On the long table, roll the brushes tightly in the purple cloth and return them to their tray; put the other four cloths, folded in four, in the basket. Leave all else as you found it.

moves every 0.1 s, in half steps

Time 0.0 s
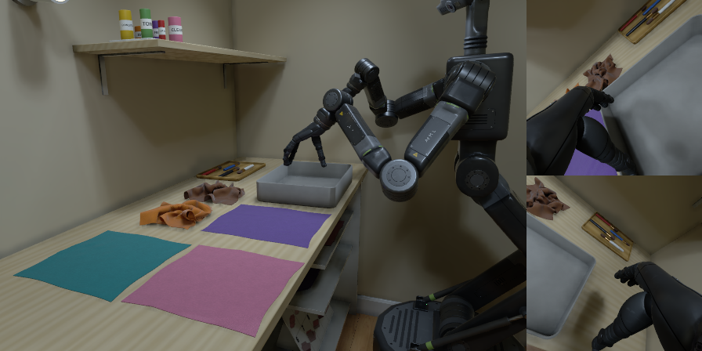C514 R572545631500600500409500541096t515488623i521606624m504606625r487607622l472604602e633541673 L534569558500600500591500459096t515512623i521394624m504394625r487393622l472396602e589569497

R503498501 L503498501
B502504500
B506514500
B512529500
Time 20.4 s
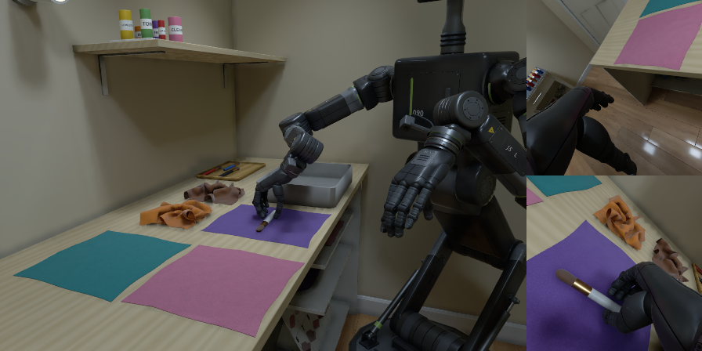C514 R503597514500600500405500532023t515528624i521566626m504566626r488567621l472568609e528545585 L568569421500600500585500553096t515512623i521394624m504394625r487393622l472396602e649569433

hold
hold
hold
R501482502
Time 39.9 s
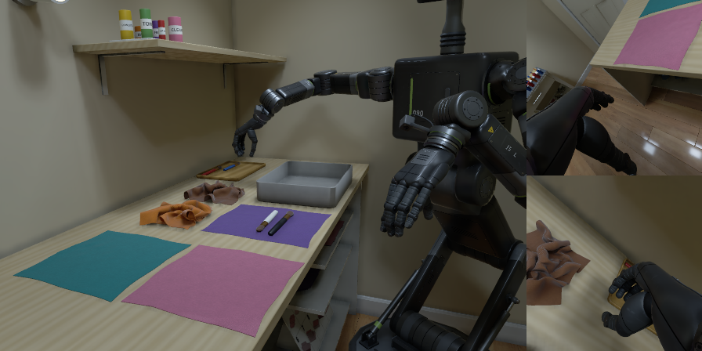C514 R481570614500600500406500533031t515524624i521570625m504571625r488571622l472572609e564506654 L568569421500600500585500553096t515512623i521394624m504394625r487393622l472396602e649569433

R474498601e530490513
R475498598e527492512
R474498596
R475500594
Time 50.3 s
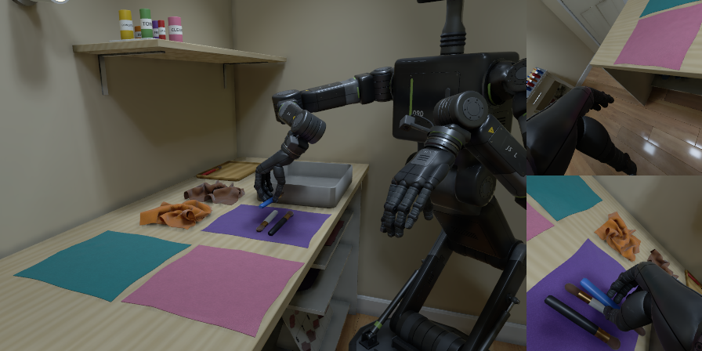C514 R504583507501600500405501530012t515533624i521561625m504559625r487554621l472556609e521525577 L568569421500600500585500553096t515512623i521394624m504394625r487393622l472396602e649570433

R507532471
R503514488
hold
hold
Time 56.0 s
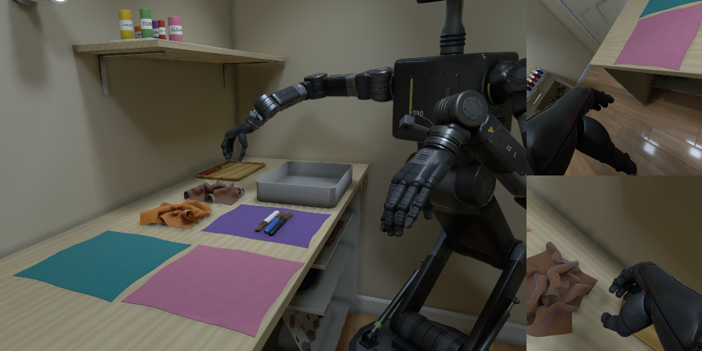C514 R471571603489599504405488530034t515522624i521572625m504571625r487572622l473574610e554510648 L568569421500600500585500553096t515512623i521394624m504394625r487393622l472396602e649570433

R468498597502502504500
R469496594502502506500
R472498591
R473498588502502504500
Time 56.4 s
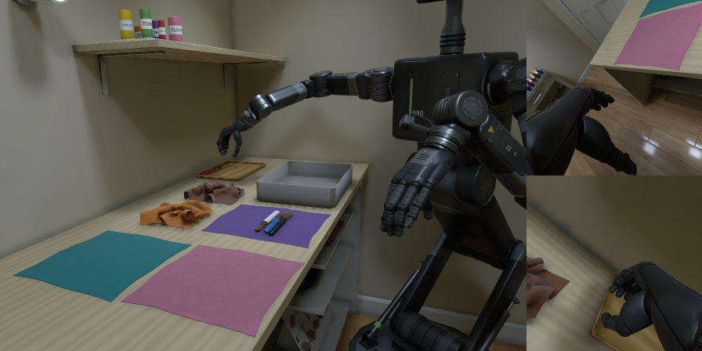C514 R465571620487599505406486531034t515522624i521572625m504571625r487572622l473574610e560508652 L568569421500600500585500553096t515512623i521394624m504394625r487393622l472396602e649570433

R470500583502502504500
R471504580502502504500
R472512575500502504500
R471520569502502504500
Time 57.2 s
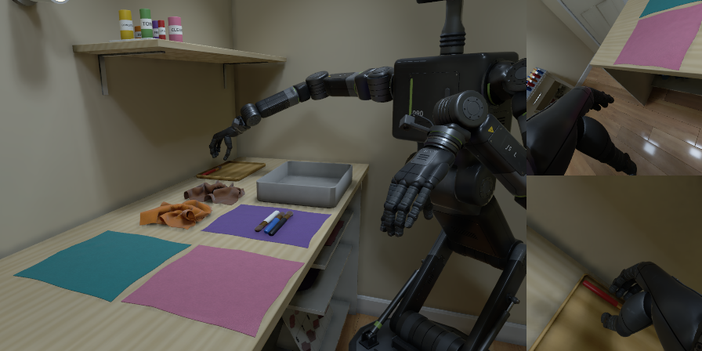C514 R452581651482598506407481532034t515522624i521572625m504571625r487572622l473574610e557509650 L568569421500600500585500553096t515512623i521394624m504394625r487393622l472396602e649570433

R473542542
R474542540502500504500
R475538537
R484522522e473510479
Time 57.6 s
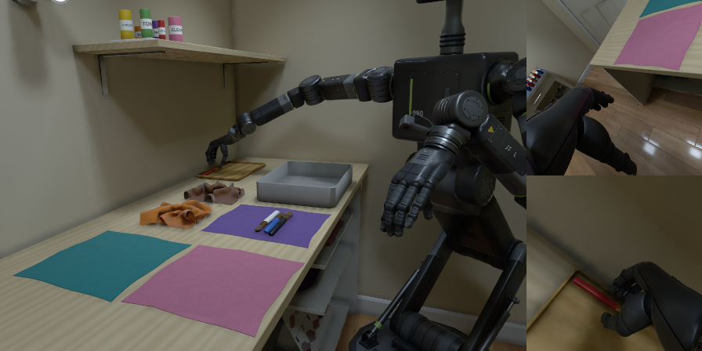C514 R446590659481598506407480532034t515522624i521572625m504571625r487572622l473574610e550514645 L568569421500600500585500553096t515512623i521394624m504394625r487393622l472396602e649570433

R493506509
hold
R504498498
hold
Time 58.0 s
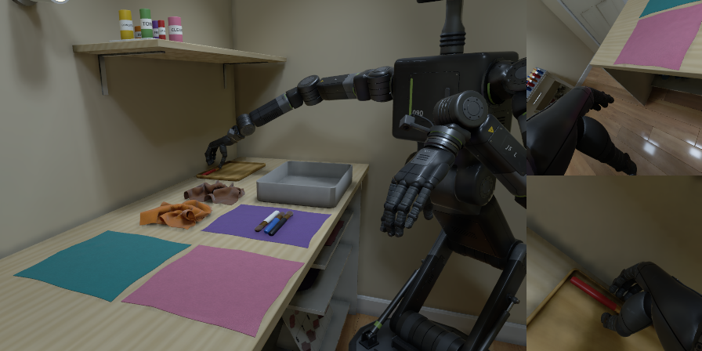C514 R446590659481598506407480532034t515522624i521572625m504571625r487572622l473574610e548514644 L568569421500600500585500553096t515512623i521394624m504394625r487393622l472396602e649569433

hold
R500502500
R500506500500502500500
R499510498
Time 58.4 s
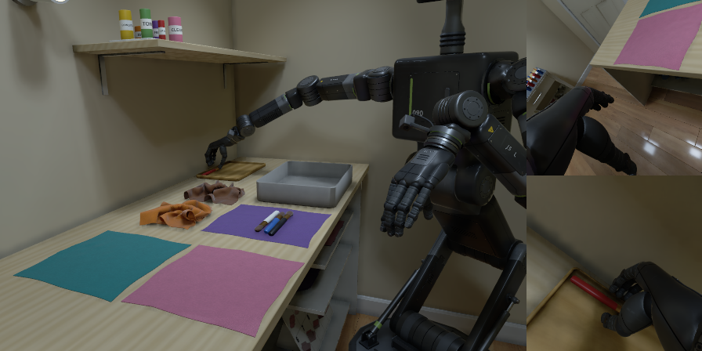C514 R445591659481598506408480533034t515522624i521572625m504571625r487572622l473574610e548514643 L568569421500600500585500553096t515512623i521394624m504394625r487393622l472396602e649569433

R499512498
R500512500500502500500
R499512503499502498500
R500512500499502494500
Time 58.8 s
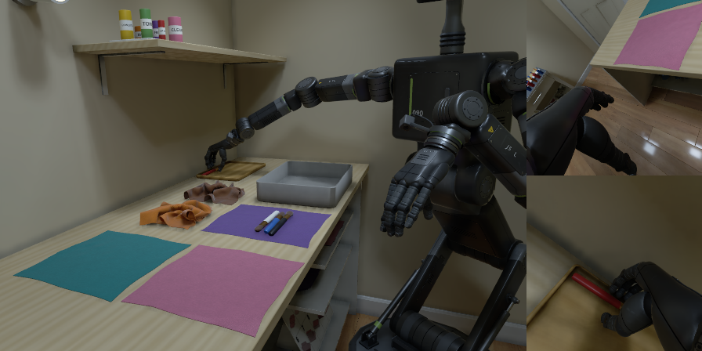C514 R445594660482598506408481534034t515522624i521572625m504571625r487572622l473574610e546515642 L568569421500600500585500553096t515512623i521394624m504394625r487393622l472396602e649569433

R500508500498502490500
R502504499497500488500
R503502497494500487500
R506502498495500489500
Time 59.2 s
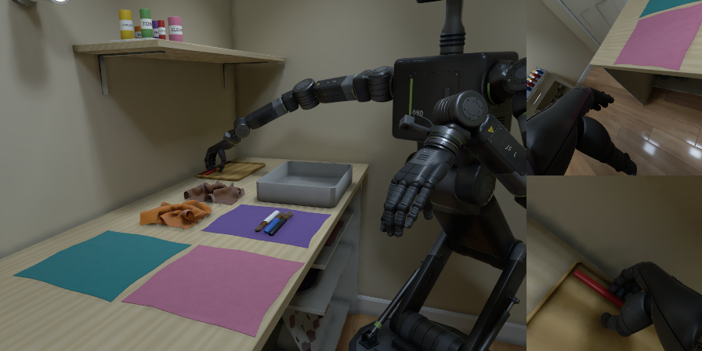C514 R445596660489599504407488534034t515522624i521572625m504572625r487572622l473574610e543517639 L568569421500600500585500553096t515512623i521394624m504394625r487393622l472396602e649569433

R507502497495500489500
R509502496497500488500
R510502493498500490500i500499501
R508502494496500491500
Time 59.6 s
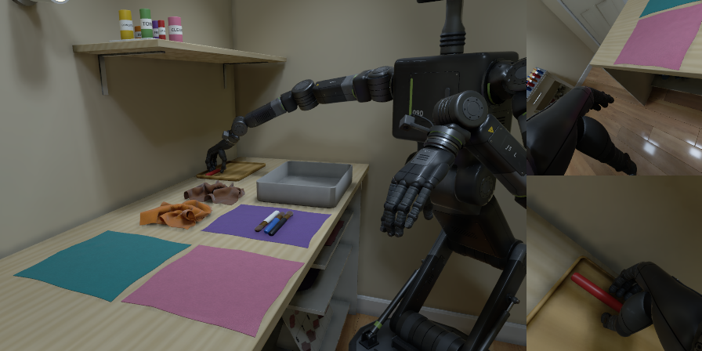C514 R447597659496600501406496535034t515522624i521572625m504572625r487572622l473574610e542518638 L568569421500600500585500553096t515512623i521394624m504394625r487393622l472396602e649569433

R507498497497500493500
hold
R503496497i500500499
hold
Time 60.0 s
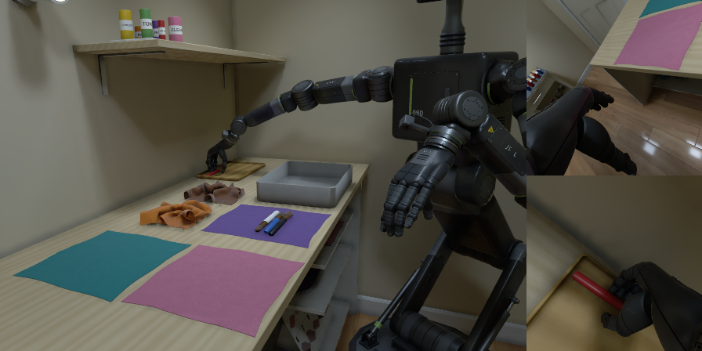C514 R448597659500600500406500535034t515522624i521571626m504572625r487572622l473574610e542518637 L568569421500600500585500553096t515512623i521394624m504394625r487393622l472396602e649569433

hold
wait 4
R501496497
hold
hold
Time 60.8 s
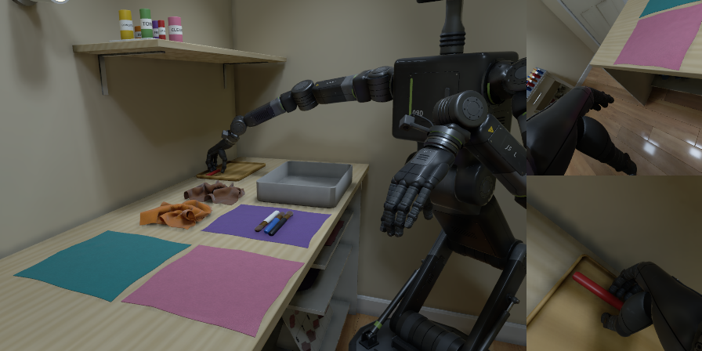C514 R448597659500600500406500535034t515522624i521571625m504572625r487572622l473574610e542518637 L568569421500600500585500553096t515512623i521394624m504394625r487393622l472396602e649569433

hold
Rt500505500i500496500m500496500r500495500l500496500
hold
Rt500505500m500496500r500495500l500496500
Rt500504500i500496500m500496500r500495500l500495500
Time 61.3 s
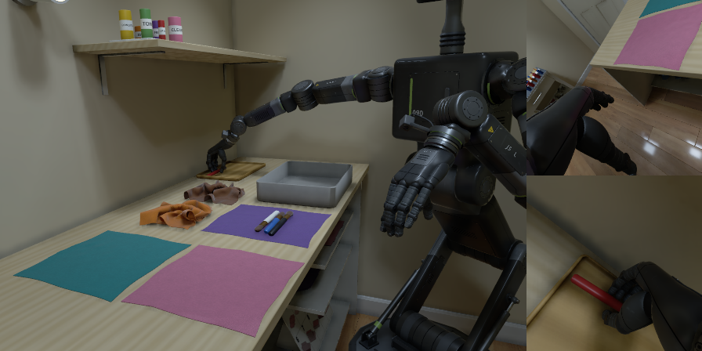C514 R448597659500600500406500535026t515527624i521567625m504568625r487567622l473570610e542518637 L568569421500600500585500553096t515512623i521394624m504394625r487393622l472396602e649569433

Rt500504500m500496500r500495500l500495500
Rt500504500i500496500m500496500r500495500l500495500
Rt500504500i500496500m500496500r500495500l500494500
Rt500504500i500496500m500496500r500495500l500494500
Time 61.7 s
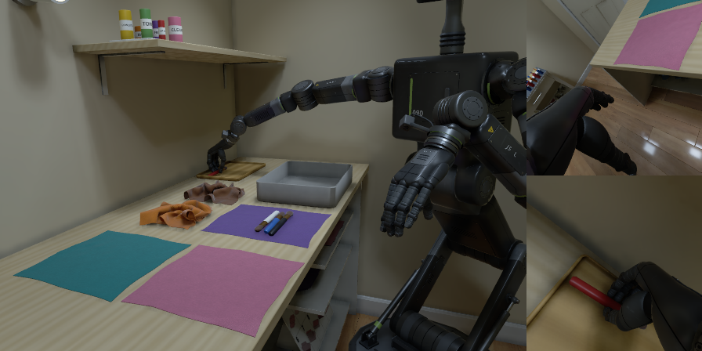C514 R448597659500600500406500535016t515532624i521563625m504563625r487561622l473563610e542518637 L568569421500600500585500553096t515512623i521394624m504394625r487393622l472396602e649569433

Rt500504500i500496500m500496500r500495500l500494500
Rt500499500i500501500m500496500r500494500l500494500
Rt500505499i500499500m499500500r500499500l500500499
Rt500510497i500497499m500500499
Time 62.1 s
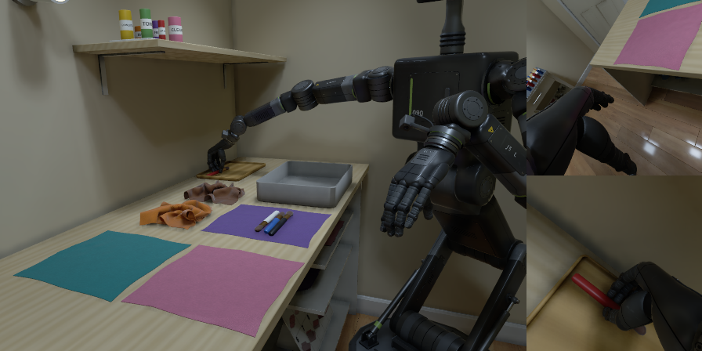C514 R448597659500600500406500535014t516532625i521562626m504560625r487557622l472557609e542518637 L568569421500600500585500553096t515512623i521394624m504394625r487393622l472396602e649569433

Rt500511497i500496499r500502500l500502500
Ri500494498m500497499r501498499l500499500
hold
Rl500499500
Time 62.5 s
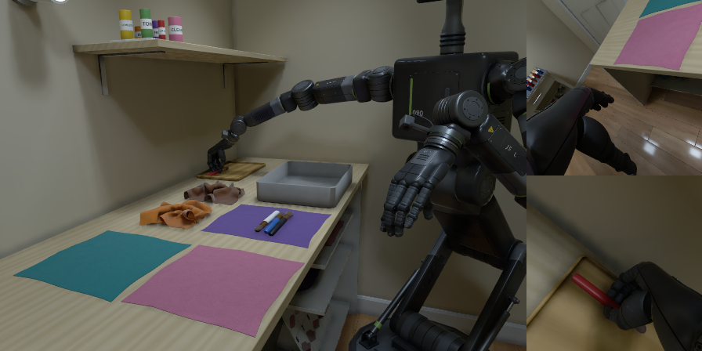C514 R448597659500600500406500535012t516534624i521561625m504560625r488557622l472557609e542518637 L568569421500600500585500553096t515512623i521394624m504394625r487393622l472396602e649569433

Rr500499499
R504492498
R506470498
R507446497
R509430496r500501500
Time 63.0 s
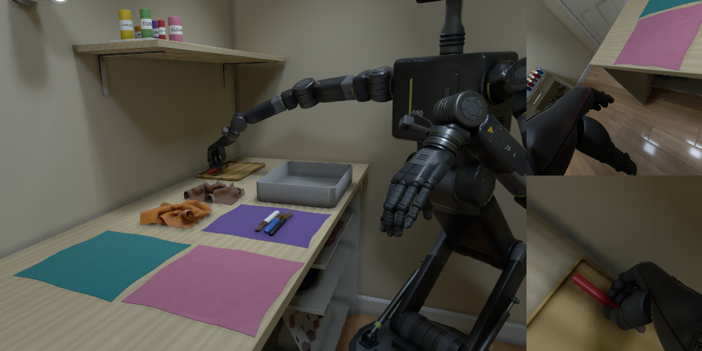C514 R448592658500600500406500535012t516534624i521561625m504560625r488557621l472557609e544515640 L567569421500600500585500553096t515512623i521394624m504394625r487393622l472396602e649569433

R510428493
R513430486
R516436471
R523448453
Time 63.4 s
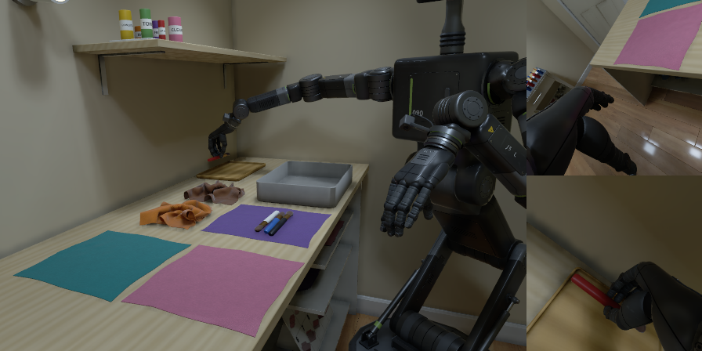C514 R450578656500600500406500535012t515534624i521561625m504560625r488558621l472557609e550511645 L568569421500600500585500553096t515512623i521394624m504394625r487393622l472396602e649569433

R528462438499498498500
R532478427
R532488423
R532492418
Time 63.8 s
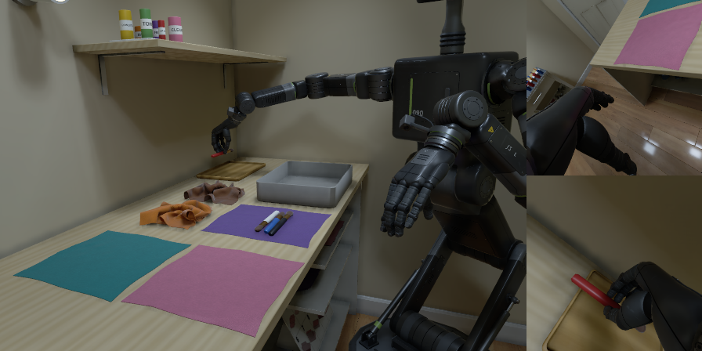C514 R455573644500600500406500534012t515534624i521561625m504560625r488558621l472557609e556509649 L568569421500600500585500553096t515512623i521394624m504394625r487393622l472396602e649569433

R533494416500498500500
R536494412
R536496408
R537494405499498498500
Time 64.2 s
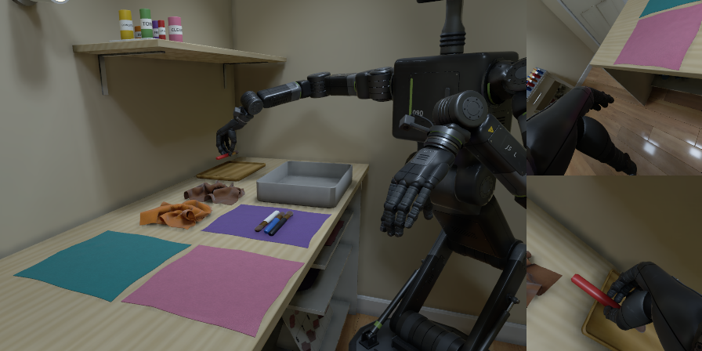C514 R462572627500600500406499533012t515534624i521561625m504560625r488558621l472557609e557509650 L568569421500600500585500553096t515512623i521394624m504394625r487393622l472396602e649569433

R538496401
R540494400
R541494397500498500500
R541494397
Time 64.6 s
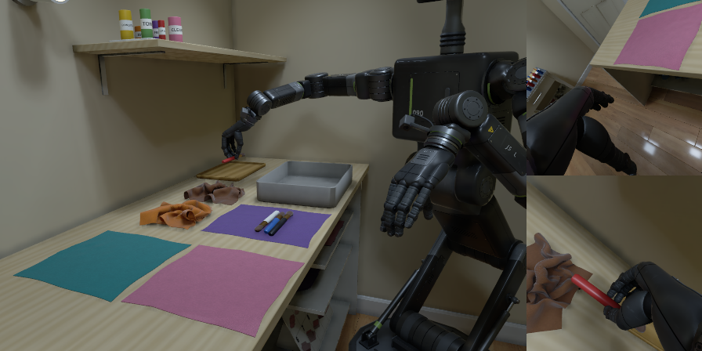C514 R471572605500600500405500532012t515534624i521561625m504560625r488558621l472557609e554509648 L568569421500600500585500553096t515512623i521394624m504394625r487393622l472396602e649569433

R542494397
R543494394499498498500
R543494394e456502464
R543496394500498500500t499508498e451498458
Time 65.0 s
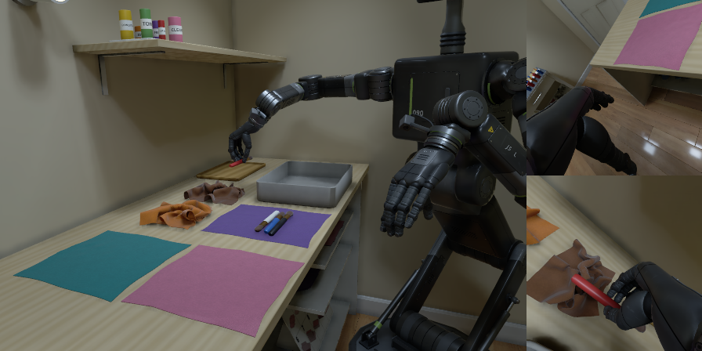C514 R480571584500600500405500531012t515534624i521561625m504560625r488558621l472557609e546511642 L568569421500600500585500553096t515512623i521394624m504394625r487393622l472396602e649569433

R542494395500498500500
R541494399
R541492397499498498500
R541494399500498500500
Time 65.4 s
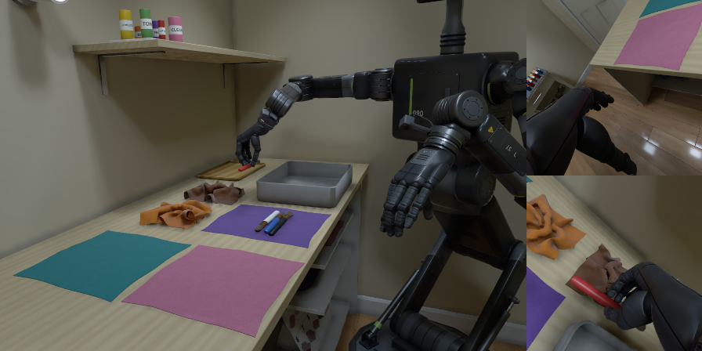C514 R488570563500600500405500531012t514533625i521561625m504560625r488558621l472557609e536511631 L567569421500600500585500553096t515512623i521394624m504394625r487393622l472396602e649569433

R542496401e450502426
R539494405500498500500e454502420
R536494408e459502420
R538496412499498498500e464506417
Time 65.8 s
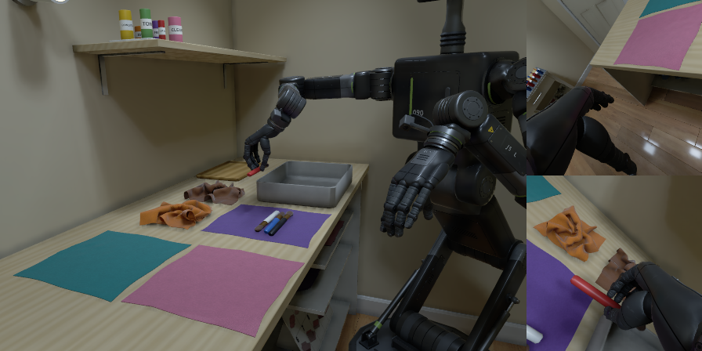C514 R495569546500600500404500529012t514533625i521561625m504560625r488558621l472557609e526512615 L568569421500600500585500553096t515512623i521394624m504394625r487393622l472396602e649569433

R535496415e469504419
R532500418e475506422
R532508423500498500500e480510419
R530518428e485518426
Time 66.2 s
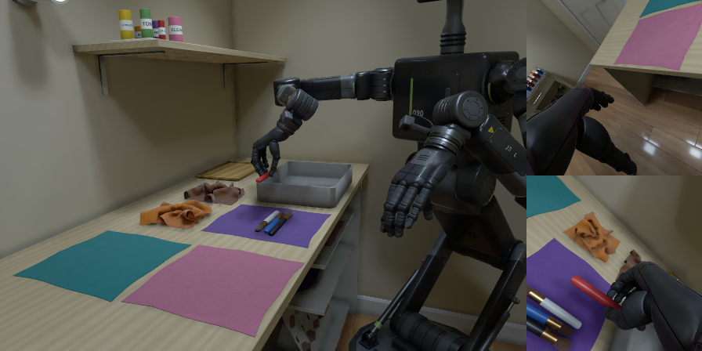C514 R502570527501600500404500528012t514533625i521561625m504560625r488558621l472557609e521514598 L568569421500600500585500553096t515512623i521394624m504394625r487393622l472396602e649569433

R524526431e490518426
R521536438
R517540445t501509497i499496499m501497498
R515546450
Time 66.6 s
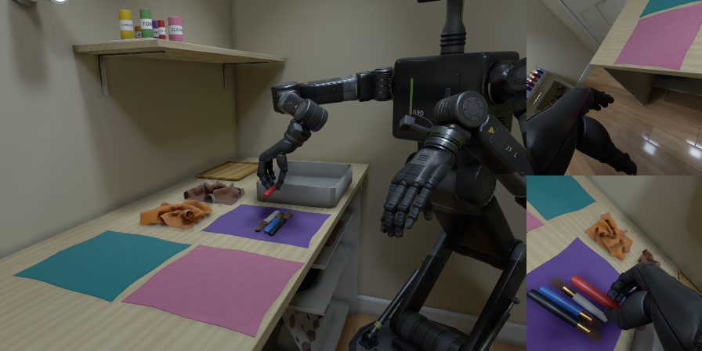C514 R507577514501600500404500528012t515534624i521561625m504560625r488558621l472557609e520518584 L568569421500600500585500553096t515512623i521394624m504394625r487393622l472396602e649569433

R513546455
R513548455
R511544460
R509528474
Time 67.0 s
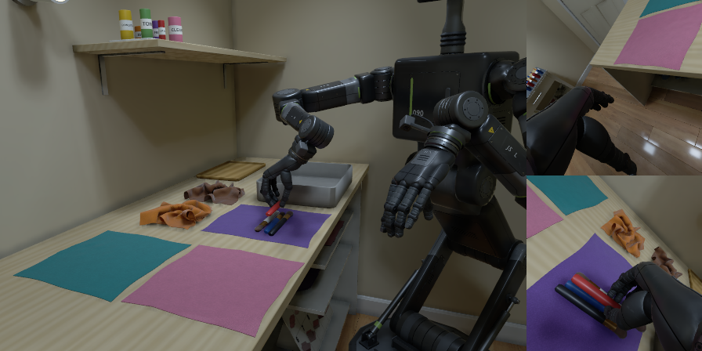C514 R509587504501600500404501528012t515534624i520562625m505561625r488558621l472557609e521524574 L568569421500600500585500553096t515512623i521394624m504394625r487393622l472396602e649569433

R503508492
hold
hold
R501498502
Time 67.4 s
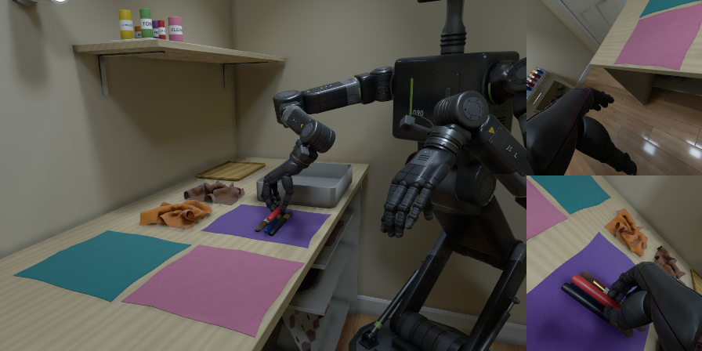C514 R509588503500600500404500528012t515534624i520562625m505561625r488558621l472557609e521525573 L568569421500600500585500553096t515512623i521394624m504394625r487393622l472396602e649569433

hold
R501500502
R502500504e498494501
hold
hold
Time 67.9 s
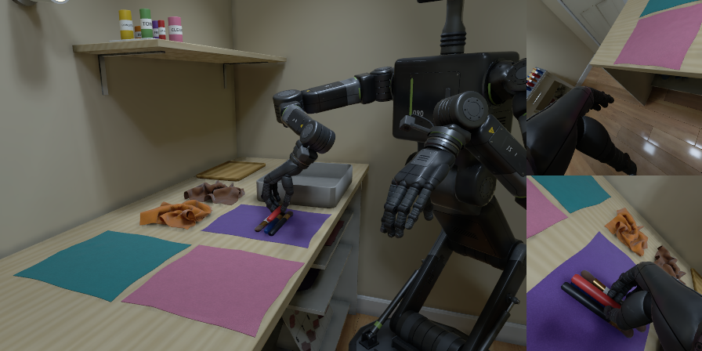C514 R509589503501600500404500528012t515534624i520562625m505561625r488558621l472557609e521525573 L568569421500600500585500553096t515512623i521394624m504394625r487393622l472396602e649569433

hold
R501504502
R501514502
R501520502500502500500
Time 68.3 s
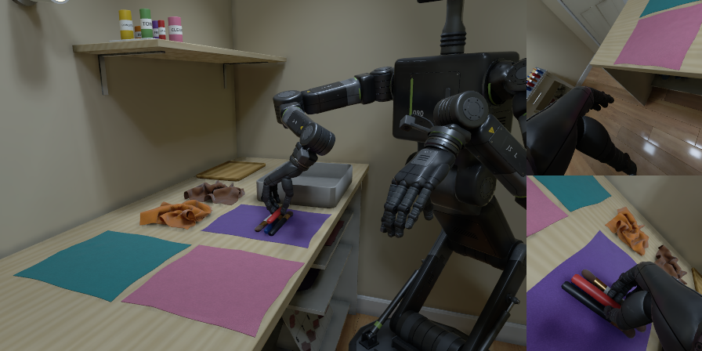C514 R509591503500600500404500528012t515534624i520562625m505561625r488558621l472557609e521525573 L568569421500600500585500553096t515512623i521394624m504394625r487393622l472396602e649569433

R501518502
R501510502
hold
hold
Rt501506499i500496499m500498500
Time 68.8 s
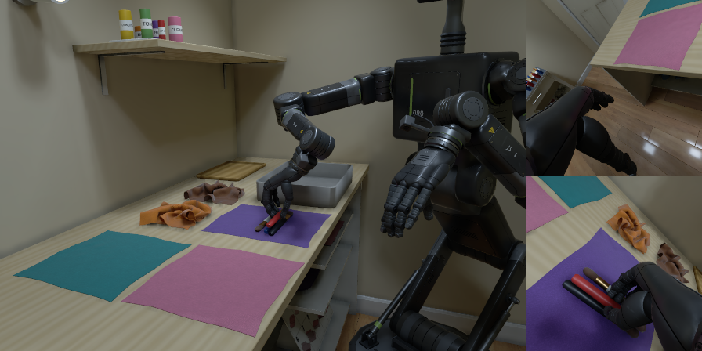C514 R509593503501600500404500529012t515534624i520562625m505561625r488558621l472557609e521527572 L568569421500600500585500553096t515512623i521394624m504394625r487393622l472396602e649569433

Rt500502500i500499500m500499500
Rt500499500i500501500m500501500r500501500l500501500
Ri500501500r500502500l500502500
Rt500498500i500502500m500502500r500503500l500503500
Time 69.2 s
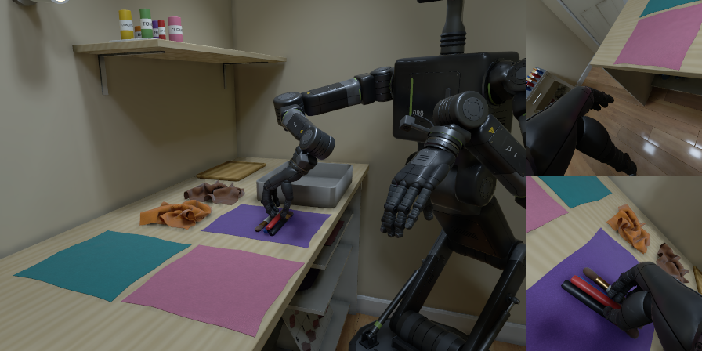C514 R509593503501600500404500529014t515533624i520563625m504562625r488559621l472559609e521527572 L568569421500600500585500553096t515512623i521394624m504394625r487393622l472396602e649569433

Rt500495500i500504500m500504500r500507500l500507500
Ri500503500l500508500
Rl500507500
Ri501500500
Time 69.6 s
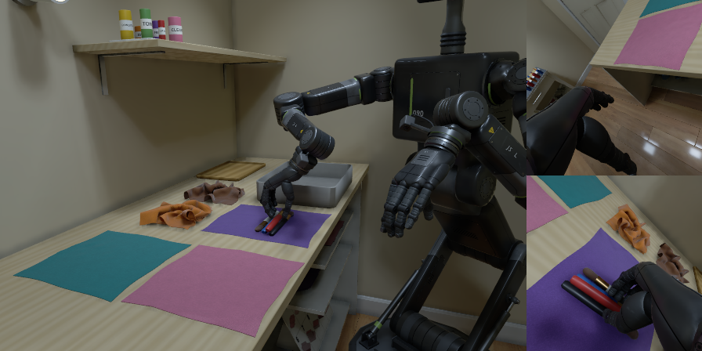C514 R509593503500600500404500529022t515528624i520566625m504565625r488566621l472567609e521527572 L568569421500600500585500553096t515512623i521394624m504394625r487393622l472396602e649569433

hold
hold
hold
R503466501t500496500i500503500m500504500r500504500l500504500
R504434505
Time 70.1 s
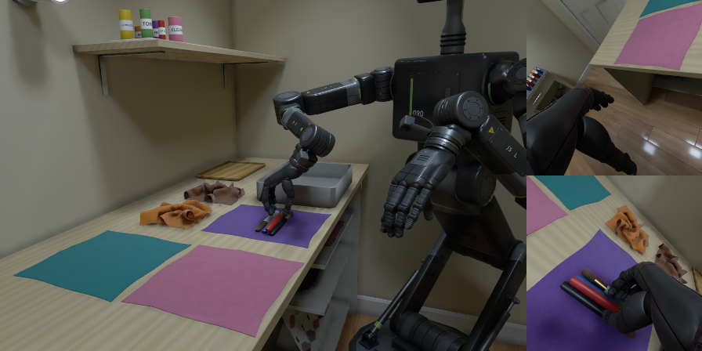C514 R509589503500600500404500529026t515526624i521567625m504567625r488568621l472570609e521526573 L568569421500600500585500553096t515512623i521394624m504394625r487393622l472396602e649569433

R515410515498492501500i500503500e490452522
R528410529500486500500
R536416537500482500500
R536432537500482500500
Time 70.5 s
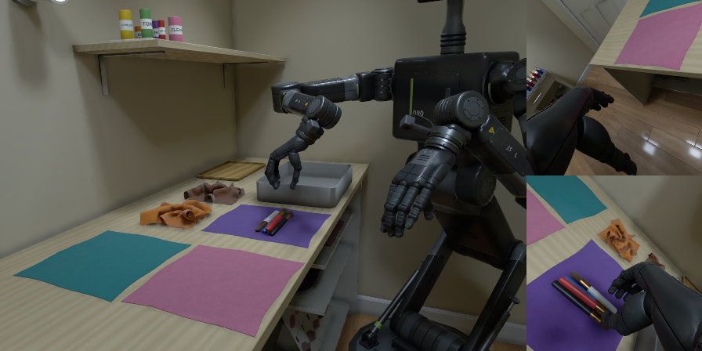C514 R515572509500600499402500519030t515525624i521569626m504569625r488570621l472572609e519517579 L568569421500600500585500553096t515512623i521394624m504394625r487393622l472396602e649569433

R524460525
R508484509502496499500
R503498501
hold
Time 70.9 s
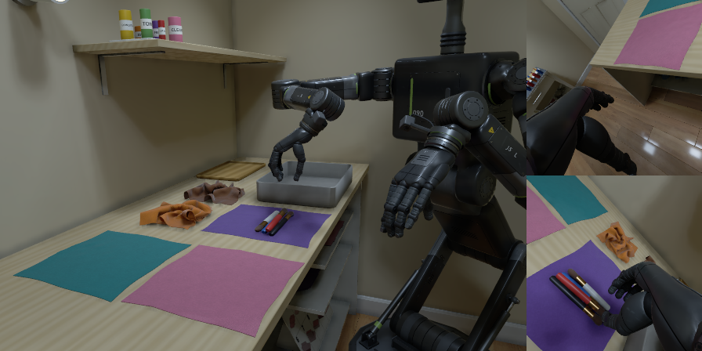C514 R516569511500600500401500516030t515525624i521569626m504569625r488570621l472572609e519515582 L568569421500600500585500553096t515512623i521394624m504394625r487393622l472396602e649569433

hold
hold
hold
B501503496
B503508487
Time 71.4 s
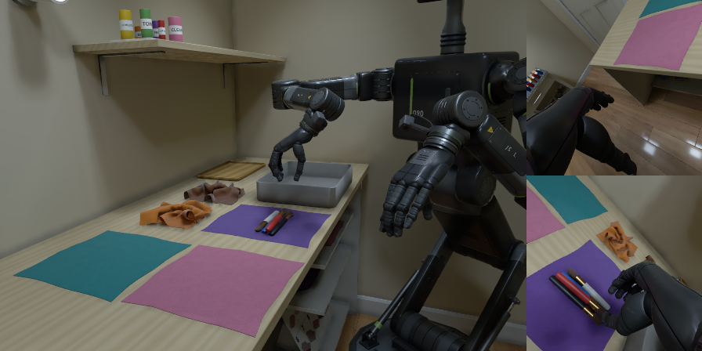C514 R516569511500600500401500517030t515525624i521569626m504569625r488570621l472572609e519515582 L567569421500600500585500552096t515512623i521394624m504394625r487393622l472396602e649569432

B505514476
B507519466
B510525457
B512530448
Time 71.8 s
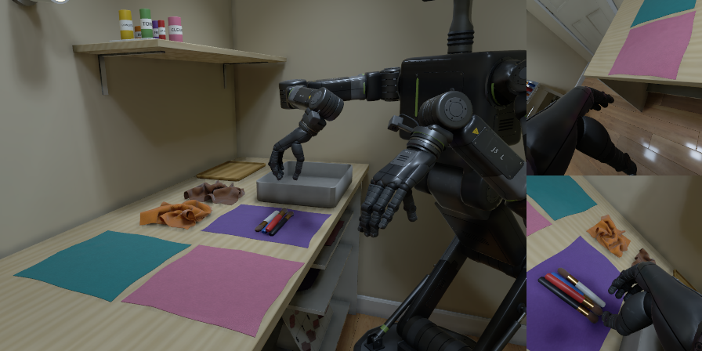C514 R516569515500600500404500528030t515525624i521569626m504569625r488570621l472572609e526515585 L556569420500600500590500543096t515512623i521394624m504394625r487393622l472396602e640569423

B514533441
B515536435
R500498500 B517540429
B518543423
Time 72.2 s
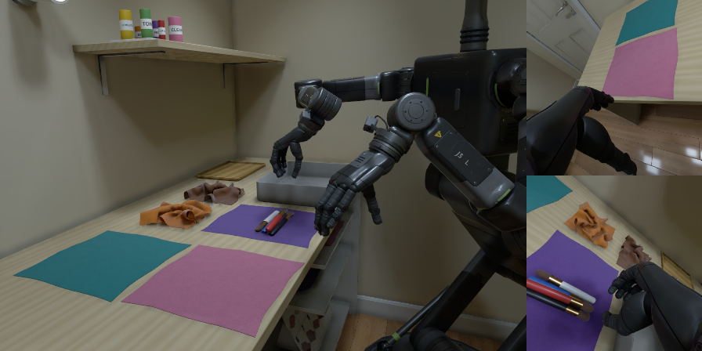C514 R516569521500600500410500544030t515525624i521569626m504569625r488570621l472572609e539515588 L540569420500600500596500527096t515512623i521394624m504394625r487393622l472396602e621569408

B519544420
B520545419
B520545419
B520546418
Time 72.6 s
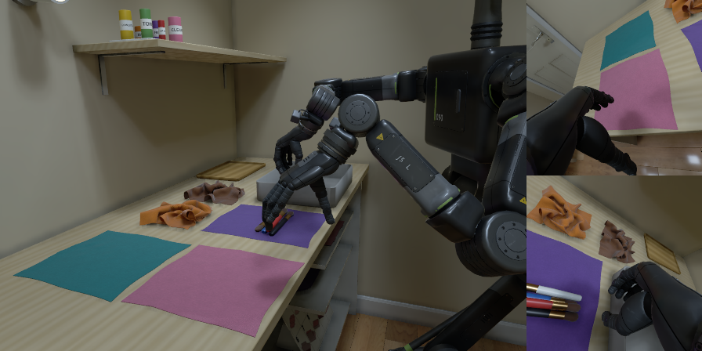C514 R518569530500600500425500566030t515525624i521569626m504569625r488570621l472572609e556515589 L514569426500600500600500500096t515512623i521394624m504394625r487393622l472396602e593569394

B519545420
B518542425
B517540428
B516538432
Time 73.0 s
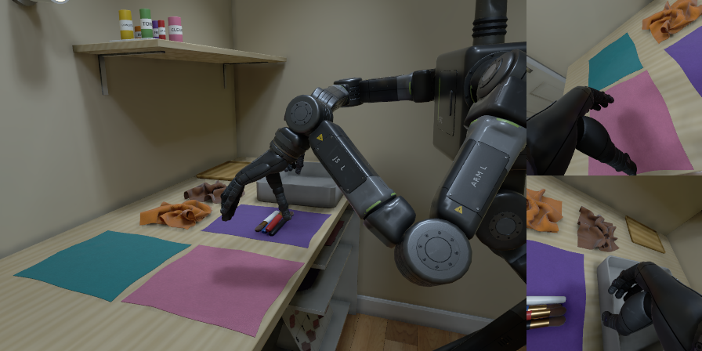C514 R521569535500600500439500580030t515525624i521569626m504569625r488570621l472572609e572515586 L497569435500600500598500480096t515512623i521394624m504394625r487393622l472396602e564569388

B514534440
B512530447
B510525456
B508520465
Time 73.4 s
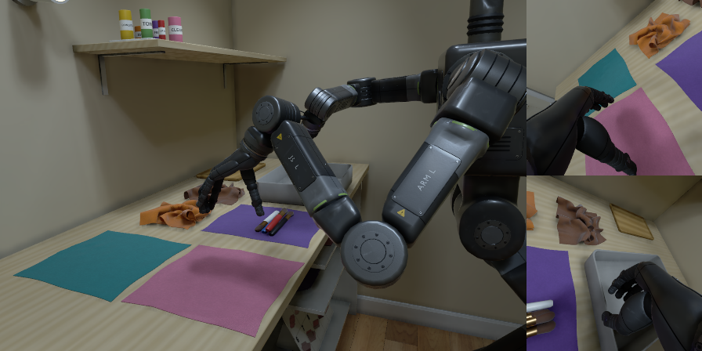C514 R525569540500600500454500589030t515525624i521569626m504569625r488570621l472572609e583515581 L483569445500600500593500463096t515512623i521394624m504394625r487393622l472396602e543569387

B505514475
B503509484
hold
hold
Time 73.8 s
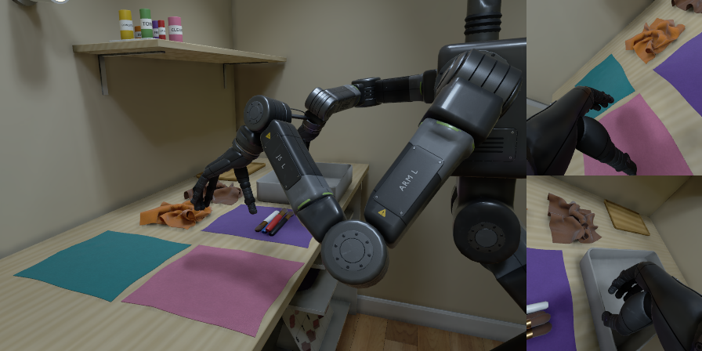C514 R526569541500600500458500591030t515525624i521569626m504569625r488570621l472572609e587515579 L480569448500600500592500460096t515512623i521394624m504394625r487393622l472396602e536569388

Rt500501500i500499500l500499500 L503498503m500501500r500501500 B500500500
R504500494500496500500m500499500r500499500 L511500506t500494501i500506501m500506500r500506500l500504502
R505500487498490501500 L518502512502500499500t500489501i500511501m500512500r500512500l500509504
R506502484499488503500 L526504515t500489501i500512501m500512500r500512500
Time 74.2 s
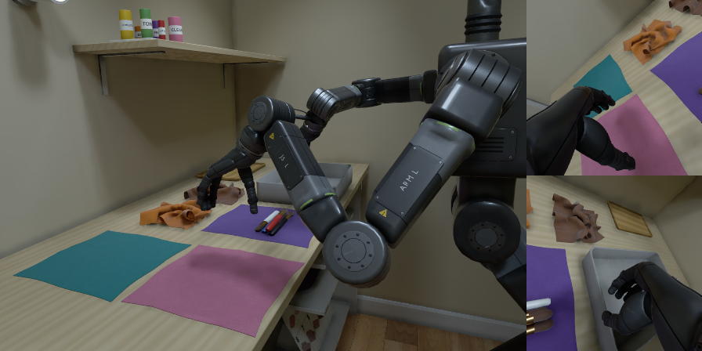C514 R526569540500600500455501589028t515525624i521568625m504569625r488569621l472571609e587515579 L482569450500600500592500460090t515506624i521401626m504400625r488400622l472400605e537570388

R509502485499488503500 L528502519502500499500t500488500i500512500m500512500r500512500
R509502485499488503500 L530502520502500499500t500488500i500511500m500512500r500512500l501505503
R509502485498486501500 L530504520502500499500t500488500i500511500m500512500r500512500l501510503
R508502483498486501500 L530504520502500499500t500488500i500511500m500512500r500512500l500515502
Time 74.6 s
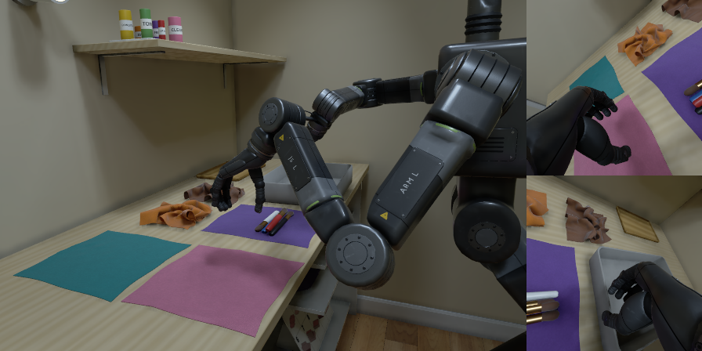C514 R528570537499600498446501584028t515525624i521568625m504568625r488569621l472571609e588516580 L488571454501600502592500460057t515489624i521418626m504418625r488418622l473412609e538572390

R509502481499486503500 L533504521504500498500t500489500i500511500m500512500r500512500l500515501
R509502481497484503500 L534504522t500490500i500512500m500512500r500512500l500512500
R509502481497484503500 L536506522502500499500t500491500i500506500m500505500r500505500l500506500
R511502480499482503500 L536506523502500499500t500498500i500505500m500504500r500504500l500505500
